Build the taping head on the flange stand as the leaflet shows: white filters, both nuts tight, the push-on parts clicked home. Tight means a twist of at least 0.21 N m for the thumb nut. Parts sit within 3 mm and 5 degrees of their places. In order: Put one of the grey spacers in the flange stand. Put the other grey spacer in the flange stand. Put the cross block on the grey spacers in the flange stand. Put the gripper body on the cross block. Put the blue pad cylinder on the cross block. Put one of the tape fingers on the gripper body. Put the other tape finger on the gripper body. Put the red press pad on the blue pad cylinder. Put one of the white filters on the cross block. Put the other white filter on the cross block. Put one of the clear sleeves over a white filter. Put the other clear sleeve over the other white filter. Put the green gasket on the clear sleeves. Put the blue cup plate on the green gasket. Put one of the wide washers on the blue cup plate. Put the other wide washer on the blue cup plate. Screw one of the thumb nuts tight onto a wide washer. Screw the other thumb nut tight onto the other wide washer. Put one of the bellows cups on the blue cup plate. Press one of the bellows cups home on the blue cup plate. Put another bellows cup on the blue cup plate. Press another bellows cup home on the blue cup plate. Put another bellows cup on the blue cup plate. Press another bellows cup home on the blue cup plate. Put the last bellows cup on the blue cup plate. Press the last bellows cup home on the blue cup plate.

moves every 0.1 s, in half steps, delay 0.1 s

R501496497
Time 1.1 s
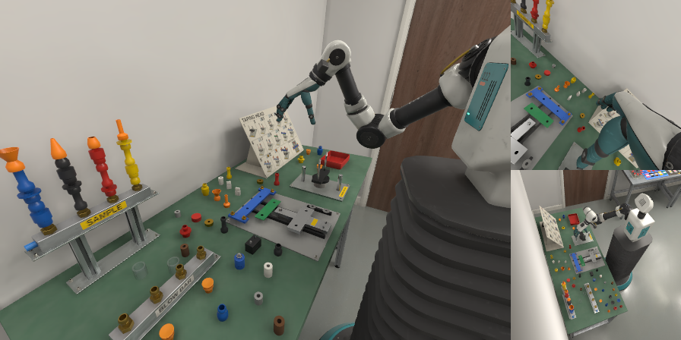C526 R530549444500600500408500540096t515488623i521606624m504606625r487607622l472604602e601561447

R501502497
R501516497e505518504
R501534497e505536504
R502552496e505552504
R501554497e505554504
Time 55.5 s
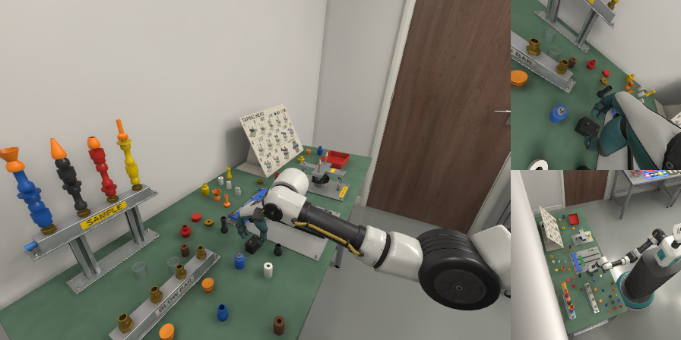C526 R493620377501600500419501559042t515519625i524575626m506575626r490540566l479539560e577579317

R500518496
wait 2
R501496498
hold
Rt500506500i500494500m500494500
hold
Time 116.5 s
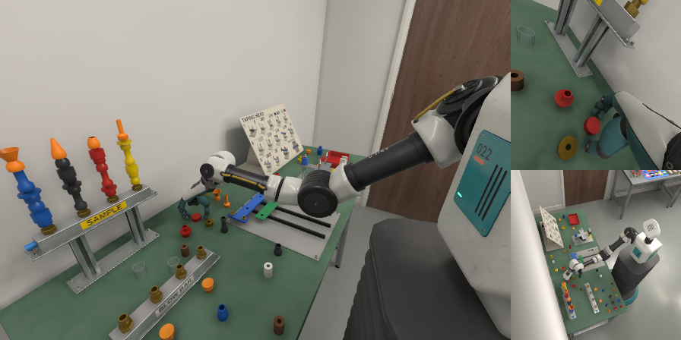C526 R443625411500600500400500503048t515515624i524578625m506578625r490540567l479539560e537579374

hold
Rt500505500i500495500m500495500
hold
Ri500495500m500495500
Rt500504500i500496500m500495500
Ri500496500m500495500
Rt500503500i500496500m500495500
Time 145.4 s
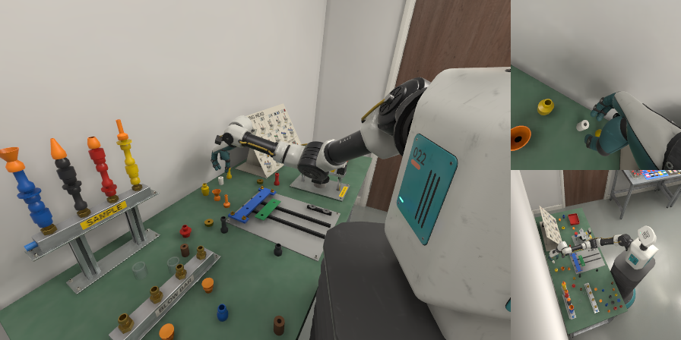C526 R458609472500600499420500560034t515522624i524571625m506571626r490540566l479539559e543574412

R486542508
R485554506
R490550503
R496540501
R502530499
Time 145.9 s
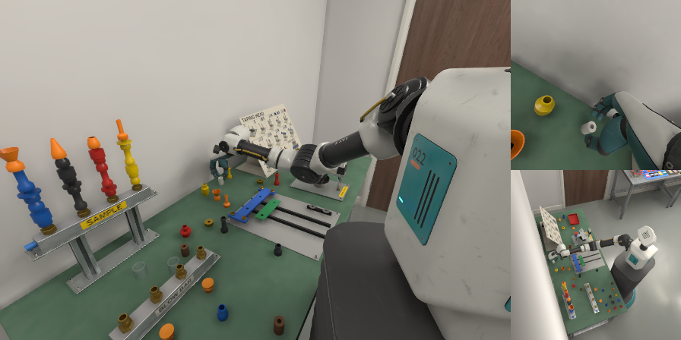C526 R455621474500600499420501560034t515522624i524571625m506571626r490540566l479539559e536575408

R502516496
R502504496
hold
hold
Rt500511500i500489500m500489500
Rt500504499i500497499m500497499
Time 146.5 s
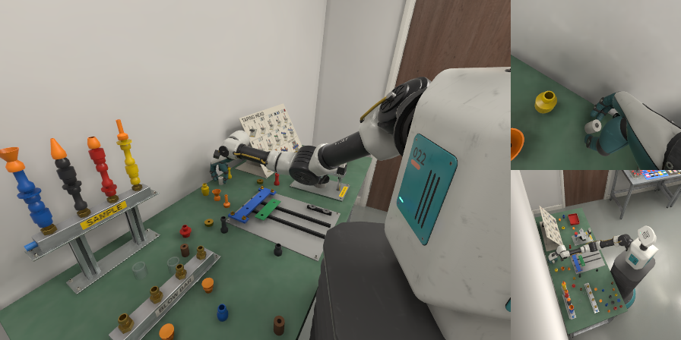C526 R455623474500600499420500560030t515524624i524569626m506569626r490540566l479539559e536575407

Rt500503500i500496500m500496500
Rt500504500i500495500m500495500
Rt500502500i500496500m500495500
Rt500504500i500495500m500495500
Rm500498499
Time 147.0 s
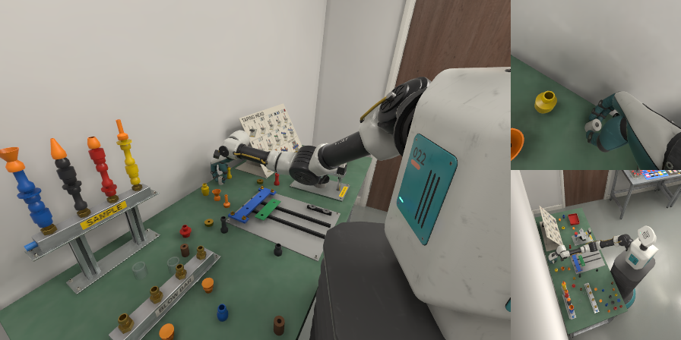C526 R455623474500600499420500560017t515530624i524561625m506562626r490540566l479539559e536575407

Rt500509498i499496499m500496498r500500498l500500499
Rt501515495i498493497m500493496r500500497l500500497
Rt501515495m500493497l501500497
R503480498t501515495i499493498m500492497r500500497
R503454498t501515495m499491497r500500497l501501498
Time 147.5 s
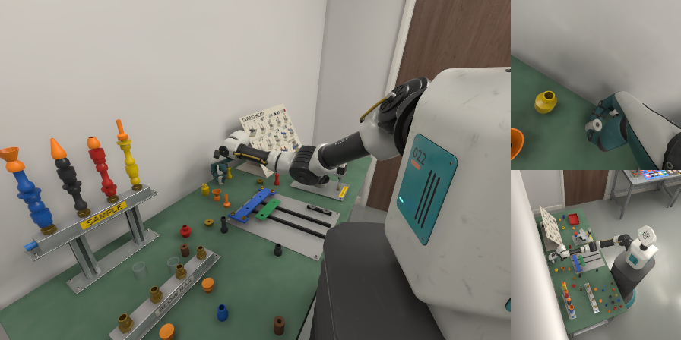C526 R455622474500600499420500560014t515532624i523560625m506561625r490540563l479539556e536575407

R505426496500494500500i499492498l500500498
R508410494500484500500r500500497l500500498
R514402495500474500500l500500498
R518400494499468498500t501514496i499493498m500492497r500501497l500501498
R517402492497466500500
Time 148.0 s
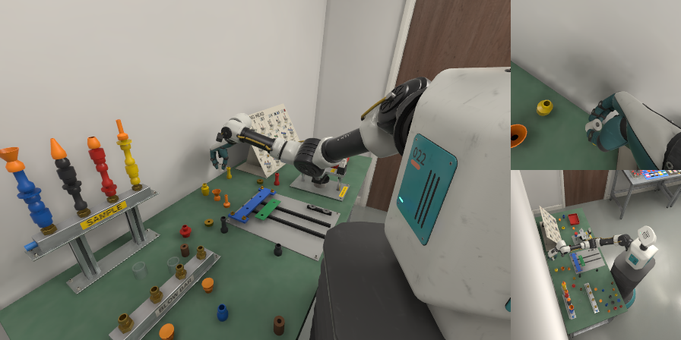C526 R457602473500600500412500547013t515532624i524559625m506561625r490540559l478540553e541569415

R515408494498468501500t501513496i499494498m500493497r500501498l500501498
R514418495498472501500t501512497i499495498r500501498
R512426493500476500500t501511497m500494497l500501499
R511446494499482498500t500510497i499496498r500501499
R505470496m500495498r500502499
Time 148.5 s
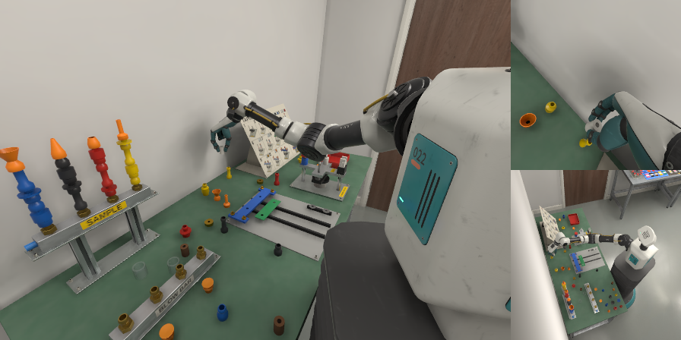C526 R460584472501600499403501526014t515531624i524559625m506561625r490542556l478542551e543560421

Ri499496499
Rt501512497i499495499m500494498
Rt501513496i499494498m500493497
B499500499
Rt501512496i499495498 B495505492
